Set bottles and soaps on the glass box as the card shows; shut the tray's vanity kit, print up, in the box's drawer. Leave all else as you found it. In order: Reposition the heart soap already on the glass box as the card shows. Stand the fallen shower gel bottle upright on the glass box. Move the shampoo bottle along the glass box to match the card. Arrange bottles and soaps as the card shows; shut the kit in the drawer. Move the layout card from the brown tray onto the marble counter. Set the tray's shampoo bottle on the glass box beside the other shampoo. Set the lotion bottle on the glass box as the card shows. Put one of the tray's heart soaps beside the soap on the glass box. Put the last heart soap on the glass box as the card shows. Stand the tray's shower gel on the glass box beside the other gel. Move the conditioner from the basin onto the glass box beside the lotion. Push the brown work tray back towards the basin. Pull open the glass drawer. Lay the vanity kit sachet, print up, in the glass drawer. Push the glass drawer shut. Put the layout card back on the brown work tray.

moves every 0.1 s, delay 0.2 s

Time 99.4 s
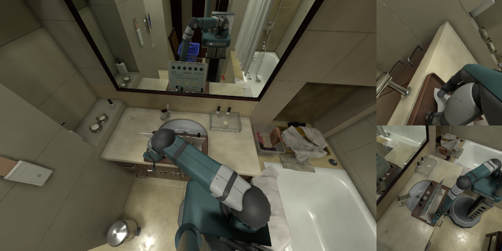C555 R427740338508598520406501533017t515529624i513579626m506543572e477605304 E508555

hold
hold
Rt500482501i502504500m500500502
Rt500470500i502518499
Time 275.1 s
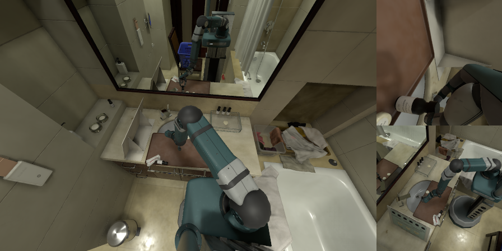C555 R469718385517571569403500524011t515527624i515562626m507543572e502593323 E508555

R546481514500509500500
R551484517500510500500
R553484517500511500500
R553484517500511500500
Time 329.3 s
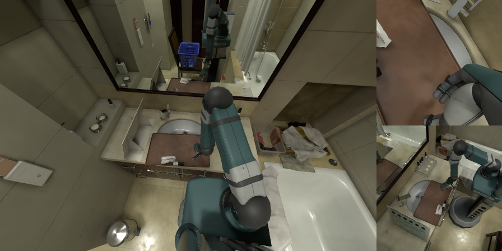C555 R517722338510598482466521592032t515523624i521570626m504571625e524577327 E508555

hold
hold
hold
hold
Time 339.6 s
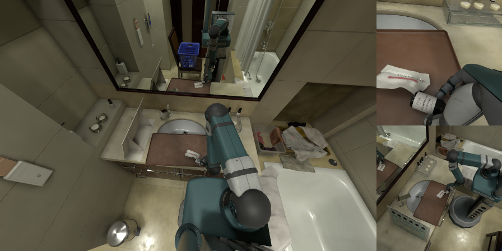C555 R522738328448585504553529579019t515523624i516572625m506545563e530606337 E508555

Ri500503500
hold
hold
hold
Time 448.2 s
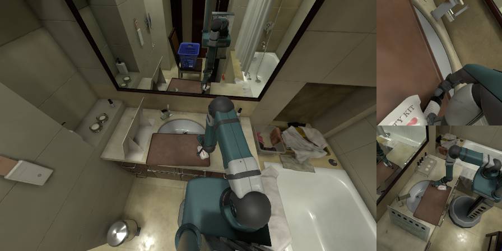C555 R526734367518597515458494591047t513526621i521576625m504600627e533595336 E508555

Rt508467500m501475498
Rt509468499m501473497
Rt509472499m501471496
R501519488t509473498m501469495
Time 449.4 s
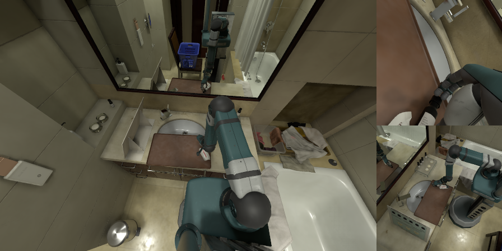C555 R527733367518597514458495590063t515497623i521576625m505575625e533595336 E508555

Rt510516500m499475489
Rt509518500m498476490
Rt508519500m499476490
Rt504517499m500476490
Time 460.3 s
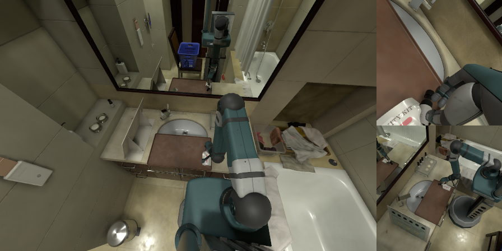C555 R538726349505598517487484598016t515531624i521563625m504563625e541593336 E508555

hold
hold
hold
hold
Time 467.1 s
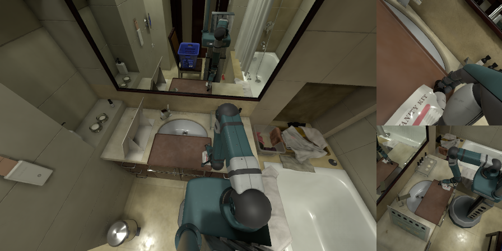C555 R538738348501598518493482598087t515496624i521599625m504599625e542608339 E508555

Rt500499500
R500515499i499496501
hold
hold
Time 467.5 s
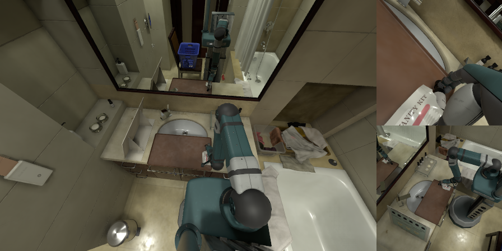C555 R538738347501598518493482598087t515496624i521599625m504598625e542608339 E508555

Rm501497501
hold
Rm501496501
Rt500499500i499496500
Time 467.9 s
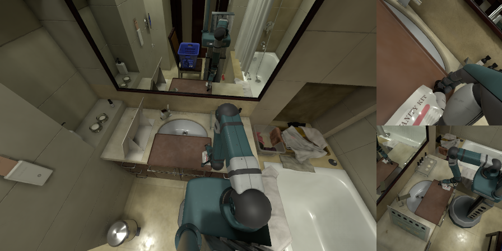C555 R538738348501598518493482598087t515496624i521598626m504598625e542608339 E508555

hold
hold
Rt500497500i499498501m501499500
R500516499503500500500t500496500
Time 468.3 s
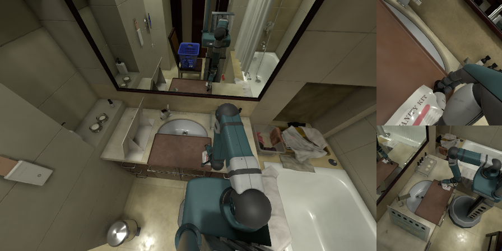C555 R538738348501598519493482598087t515496624i521598625m504598626e542608339 E508555

R500516500502500500500t500494499i499501501m501501500
R500517500m500502500
R500517501502500500500t500491497i499503500m500504500
R500517501501500500500t500490497i499504499m500504500
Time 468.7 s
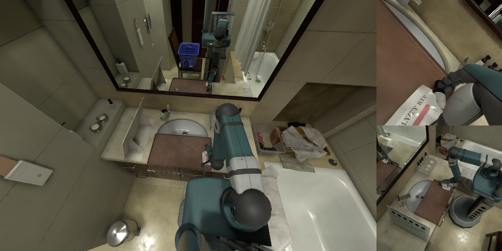C555 R538738348501598518493482598088t515495625i521598626m504599625e542608340 E508555

R501516502t501488496i500506498m500506500
R501516502t501488496i500508497m500504500
R501516502501500500500t501488496i500509497
Rt501490497i500511496
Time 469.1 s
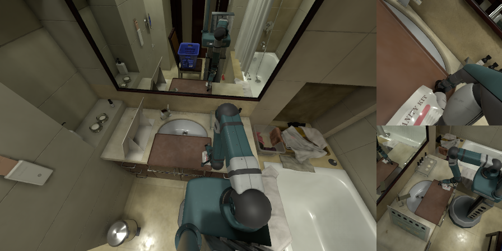C555 R538738348501598518493482598093t515493624i521598627m504603626e542608340 E508555

R501517502t502488496i500514495m500505499
Ri500515495m500506499
Rt501486496i500518493m500508498
R501516501t504486496i501515493m501506498
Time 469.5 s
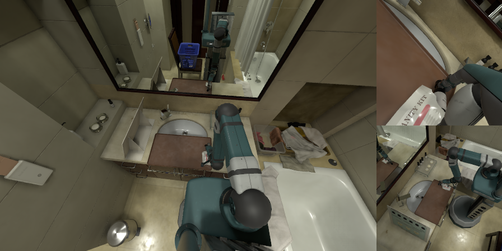C555 R538738348501599517493483598096t515491623i521603625m504606625e542607340 E508555

Rt503484495i501515493m501506498
Rt502484493i501513493m501504498
Rt503482493i501513494
R500516500t502481491
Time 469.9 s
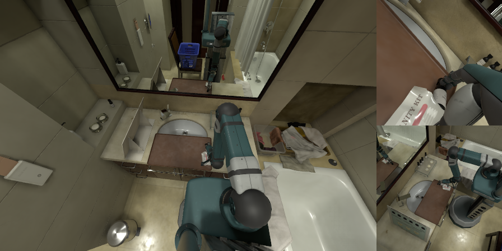C555 R538738348501599516494484599096t516491624i521607623m504610624e542607339 E508555

Rt502480491
R500516499t501479490i500512495m500502500
R500517499t501478489
Rt500477489
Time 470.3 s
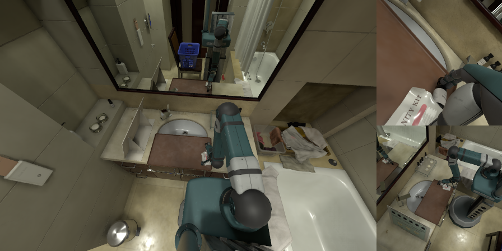C555 R538738349501599515494485599096t516490624i521608622m504610623e542606339 E508555

Rt501479489m501501501
R500515499t501484491m501500501
R500516499t501483490i500513494m501502500
Rt501483489
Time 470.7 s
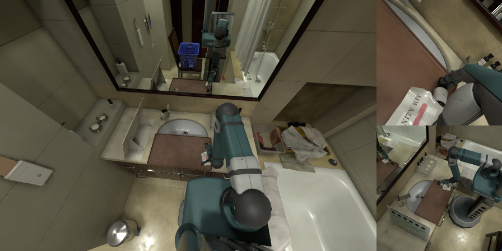C555 R538739349501599516494484599096t516482620i521609622m503611623e542607339 E508555

Ri500514493m502503499
hold
R500517499t501484490i500515492m502502498
Rt501485491
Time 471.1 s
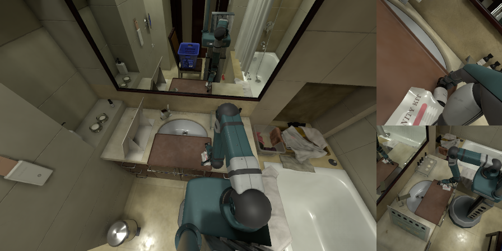C555 R538739349501599517494484598096t516481619i521608623m503611623e542608339 E508555

Ri500516491
R500516499t501486491i500517490
R500516499t499487492i500517490m502502500
Rt497488492i500517489
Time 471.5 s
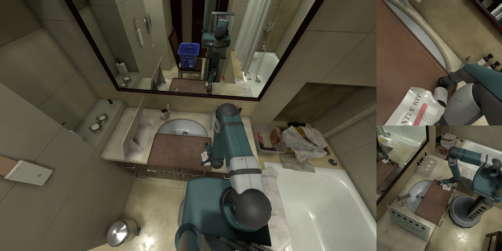C555 R538739349501599516494484598096t515481619i521609623m504612622e542608340 E508555

R500516499t501488493i501517488
Rt498489493m502500500
R499517500t502489494i500513490m502500501
Rt501490495i500513492
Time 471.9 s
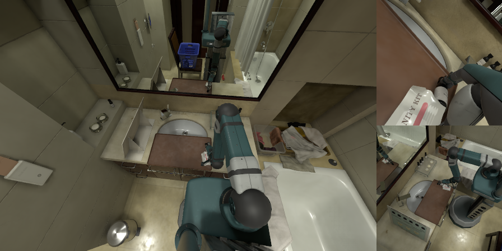C555 R538739349501599516494484598096t515482618i522611620m504612622e542608340 E508555

Rt502490495i499510495
Rt502491496i499510497
Rt502493496i499509498m502500501
Rt502496497i498508498
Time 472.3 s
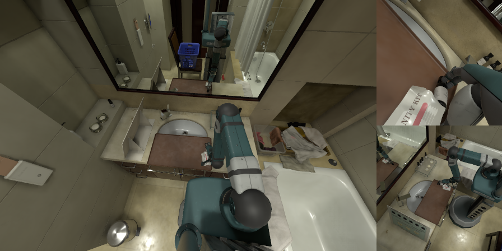C555 R539740349501599516494484599096t516480618i522611618m504612623e543608340 E508555

Rt502497497i498510497
Rt502498498
Rt502499499i498509497
R499517501i498508497m503497500
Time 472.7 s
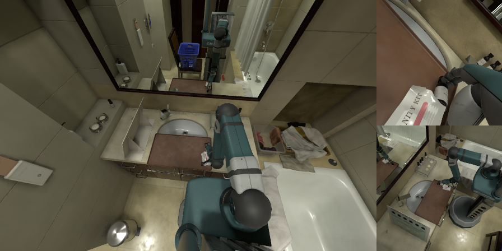C555 R538740349501599516494484599096t515480617i522612620m503613623e542608340 E508555

Rt504497499
R499516501t503497500i498507497m503496501
Rt500496500i498506497m503495501
Rt504495500
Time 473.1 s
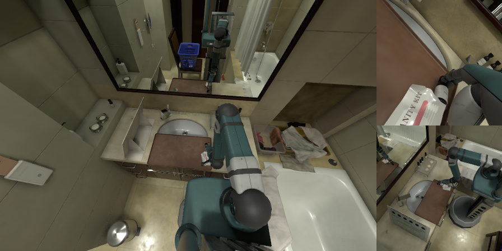C555 R538740349501599516494484599096t514481616i522613621m503614622e542608340 E508555

R500517501t502494499m504495501
Rt501493498i498506497m504495501
Rt498493498m504495501
R500517500t503492498m504495501
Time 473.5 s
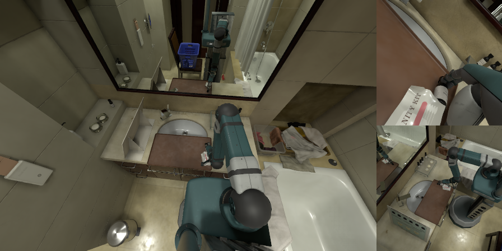C555 R538739349501599516493484598096t515480617i522611621m503612622e542608340 E508555

Rm504495501
Ri497507497
Rt503493497
hold
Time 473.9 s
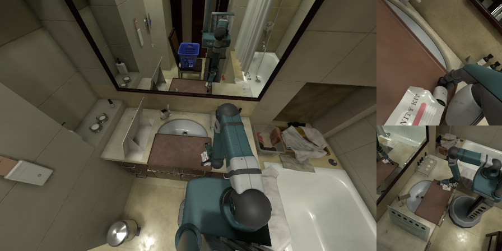C555 R538739349501599516494484598096t515479618i522610622m504611623e542608340 E508555

R500517499t503494497i497508496
hold
Rt503495497m504496501
Rt504495497i497509496
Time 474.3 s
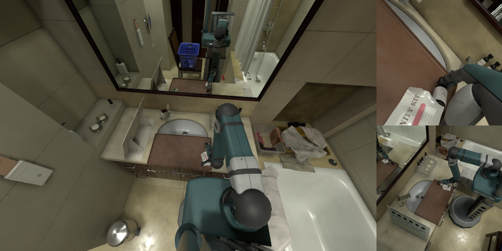C555 R538739349501599517493483598096t515479618i522610622m504611623e542608340 E508555

hold
Rt501495498
R500518500t503495497m505495501
Rt501495498i496509495
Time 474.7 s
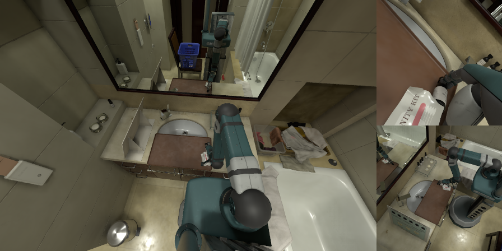C555 R538739349501599517493483598096t515480618i522610622m504612623e542608340 E508555

R500517500
Rt503494498
Ri496508495
Rt501495498
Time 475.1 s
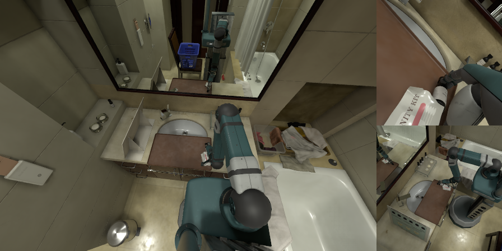C555 R538739349501599517494483598096t515479618i522610622m504612623e542608340 E508555

Rt503494497m505494501
Rt503495498
Rt501495498
R499517499t503495498m505495502
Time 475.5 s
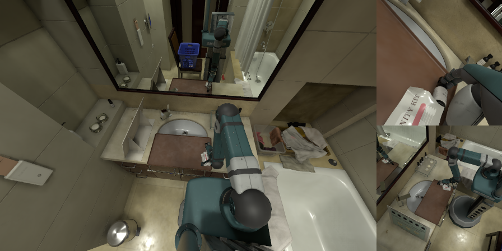C555 R538739349501599517494483598096t515479617i522610621m504611623e542608340 E508555

Rt501497500i497507497m503497501
Rt501507503i499497501m501495501
Rt501519506i499489504m501491502
Rt501528506i499483504m501488502
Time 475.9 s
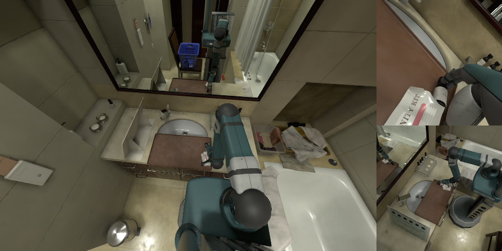C555 R538739349501599517494483598096t515479618i521610621m504611623e542608340 E508555

R500517501t501524506i499485504m501489502
Rt500501500i499502499m501504498
Rt500499500m502507498
Rt500499500i498504499m502508497
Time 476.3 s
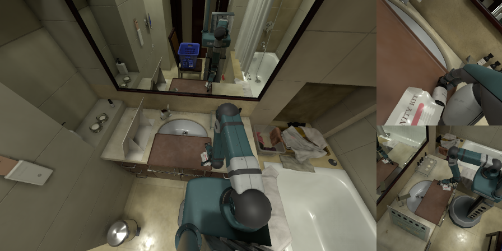C555 R538739349501599516494484599096t515482620i522609621m503607624e542607340 E508555

R500516501
Ri499504499
R500517501t500499500
Ri499505498
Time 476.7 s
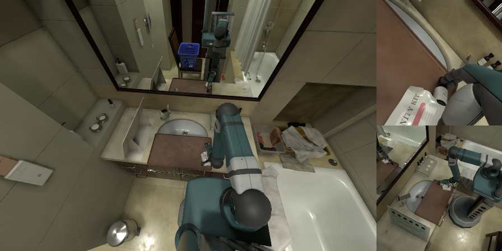C555 R538739349501599515494485599096t515482619i521610621m504612621e542607340 E508555

hold
Ri499505498m501503500
Rt500498500i499506498
hold
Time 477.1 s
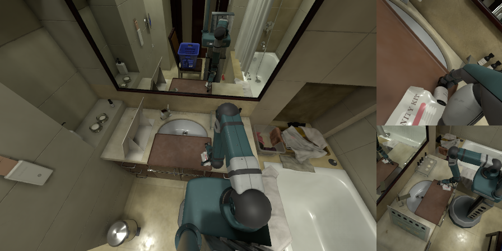C555 R538739349501599515494485599096t515482620i521611621m504613621e542607340 E508555

Ri499506497
hold
Rt500497499i499507496
hold
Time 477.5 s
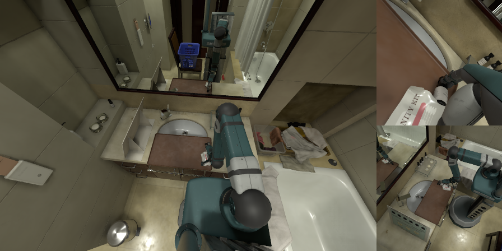C555 R538739349501599515494485599096t515483620i521611622m504613622e542607340 E508555

Rt500496499
Ri499507497
Rt500496498
Ri498508497
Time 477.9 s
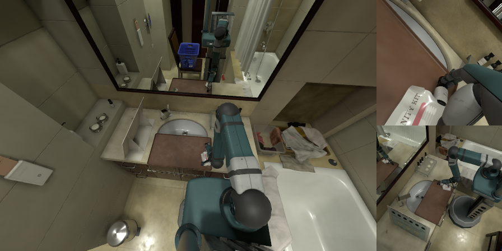C555 R538739349501599515494485599096t515483620i521611621m504613622e542607340 E508555

hold
Rt500495498i498508496
Rm502501500
Ri499508495
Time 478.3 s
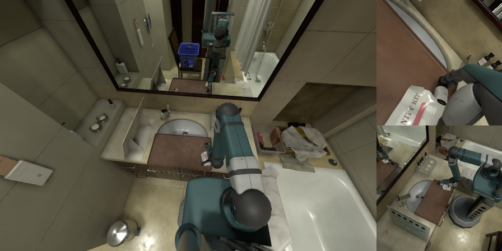C555 R538739349501599515494485599096t515482619i521611622m504614622e542607340 E508555

hold
Rt500495498i499509496
Ri499509496
hold
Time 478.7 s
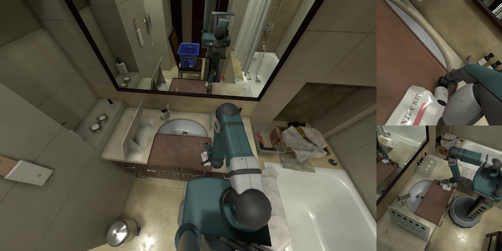C555 R538739349501599515494485599096t515482619i521611620m504613622e542607340 E508555

hold
Ri499509496
hold
Ri499510496
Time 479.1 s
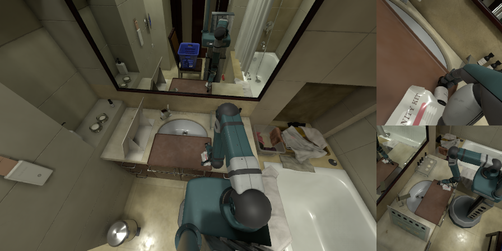C555 R538739349501599515494485599096t515482619i521611621m504613622e542607340 E508555

Rt500495499
Ri499510495m503501500
hold
Rt500494498m503500500
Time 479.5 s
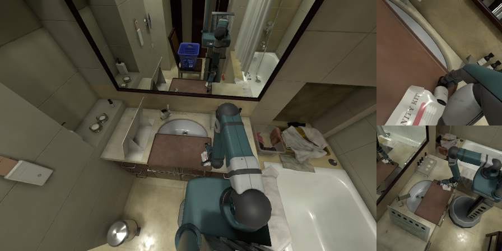C555 R538739349501599515494485599096t515482620i521611621m504613622e542607340 E508555

hold
Ri499511495
Rt499494497
Rm502500500
